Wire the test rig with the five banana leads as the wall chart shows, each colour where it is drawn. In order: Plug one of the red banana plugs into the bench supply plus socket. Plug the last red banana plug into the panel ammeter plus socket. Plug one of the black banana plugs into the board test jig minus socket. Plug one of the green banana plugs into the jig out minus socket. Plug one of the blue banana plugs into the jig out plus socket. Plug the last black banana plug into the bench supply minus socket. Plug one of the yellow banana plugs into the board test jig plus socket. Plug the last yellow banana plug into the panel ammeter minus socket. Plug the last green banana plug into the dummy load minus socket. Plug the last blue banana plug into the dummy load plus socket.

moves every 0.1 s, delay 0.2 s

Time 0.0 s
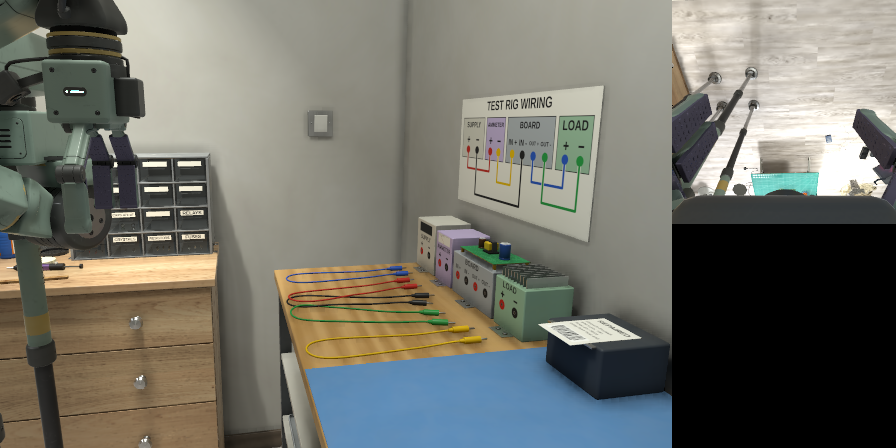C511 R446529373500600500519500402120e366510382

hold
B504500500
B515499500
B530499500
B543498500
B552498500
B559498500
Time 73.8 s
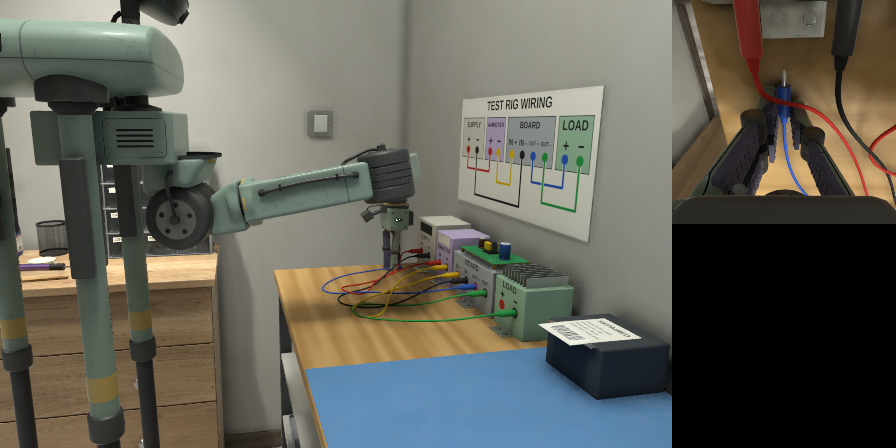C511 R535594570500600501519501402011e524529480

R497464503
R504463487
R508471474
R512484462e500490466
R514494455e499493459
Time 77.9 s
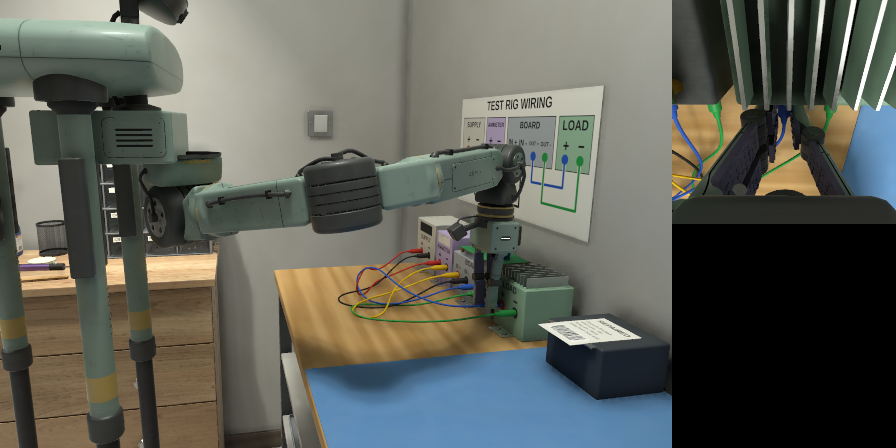C511 R572584475498600499522500403011e506529416

hold
hold
hold
R504500501
R501500500500500497515
hold
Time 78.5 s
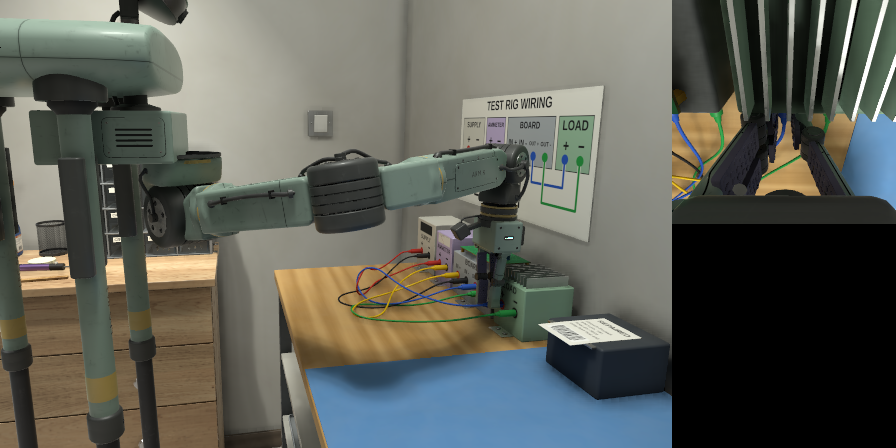C511 R573584475498600499523500403011e507529416

R500500500
hold
hold
hold
hold
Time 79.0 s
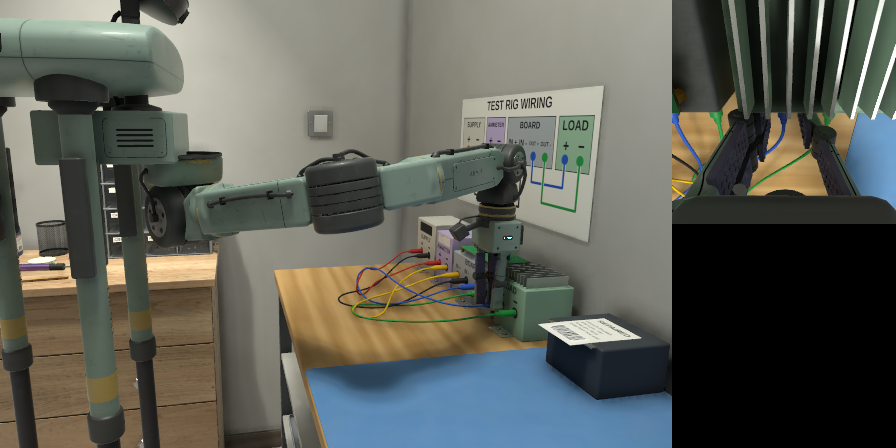C511 R573584475500600499522499403026e506529416

hold
R491484500500500500540
R480470500500500500540e488482492
R469466502500500500540e483479488
R461472505500500500540e482482487
R458475507500500501540e482485487
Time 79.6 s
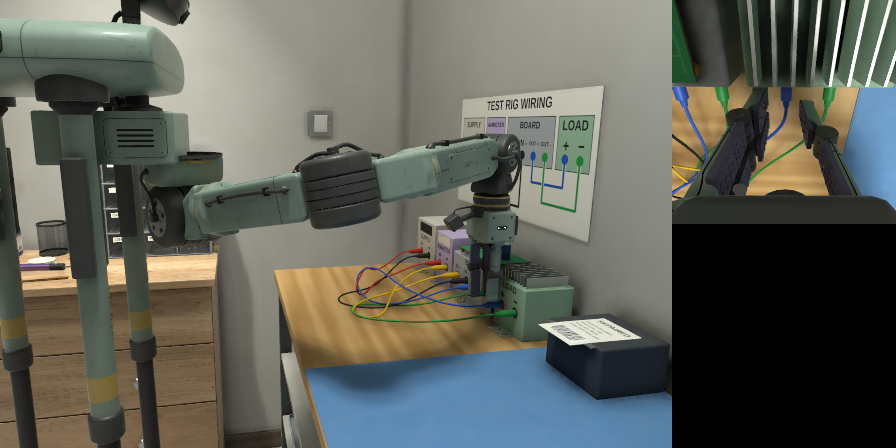C511 R568576475501600499522499403035e502523412

R457475508501501501536e482486488
R457475508e482485490
R456475508500500501500e482485491
R455475508e483485493
R458477508e484486494
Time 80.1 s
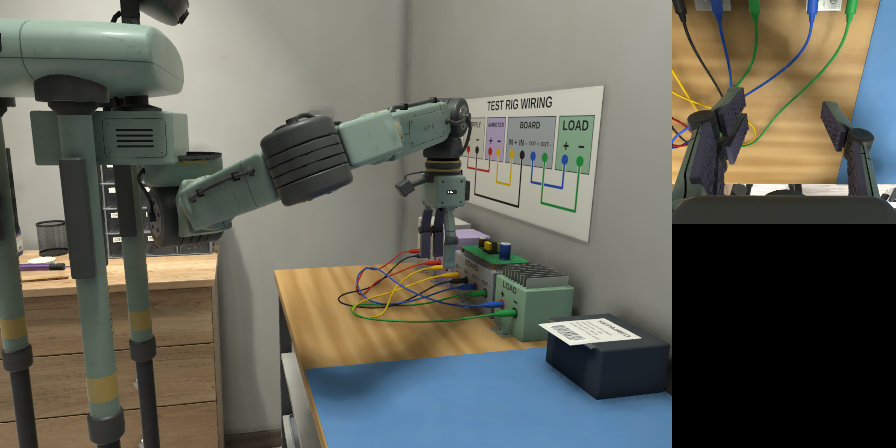C511 R545562479501600500522500402079e491515406

R474485505
hold
R500500500
hold
hold
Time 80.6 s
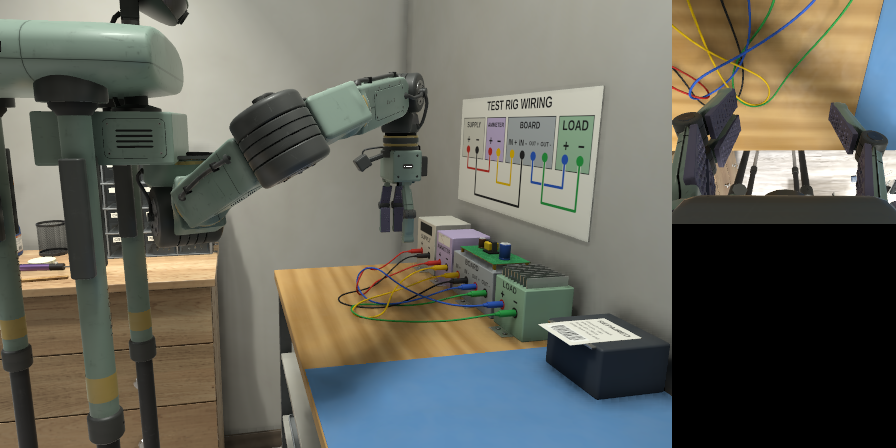C511 R531554481501600500522499402084e487511404

hold
hold
hold
hold
hold
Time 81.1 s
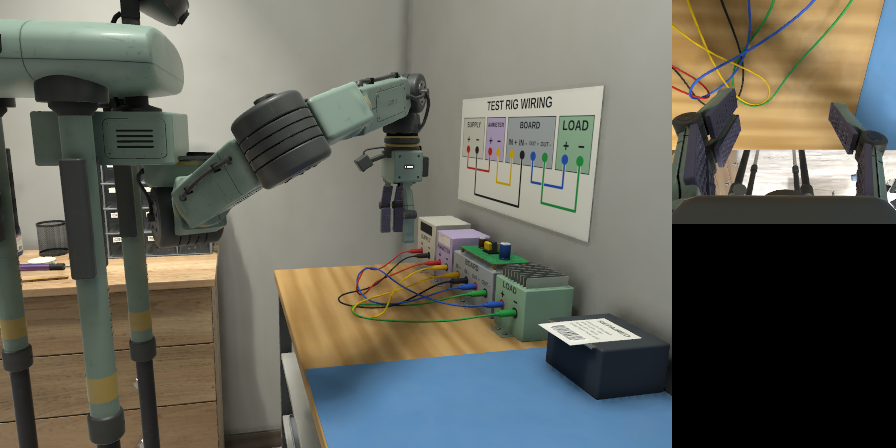C511 R531554481500600500522500402084e487511404

hold
hold
hold
hold
hold
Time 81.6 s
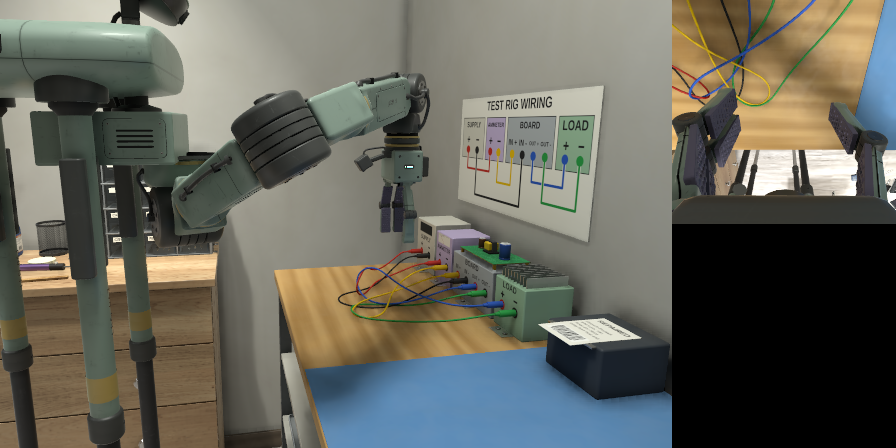C511 R531554481500600500522500402084e487511404

done
